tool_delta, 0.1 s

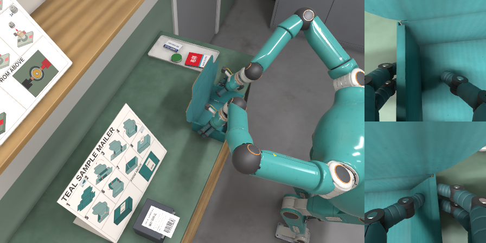R 126 1144 965, -56 79 26, 46 3 89, 14, tips 0 -9 139, 12 21 145, -12 23 144. L 60 1175 772, -49 86 14, 52 16 84, 47, tips 0 31 144, 12 -34 147, -12 -33 147. Base. Camera 1199, -3 82 57, 100 4 0

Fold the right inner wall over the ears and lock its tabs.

R491498511491501492486t500505499i500482496m500487497 L493503515502498502525t500525502i500500500m500500500 B500500500
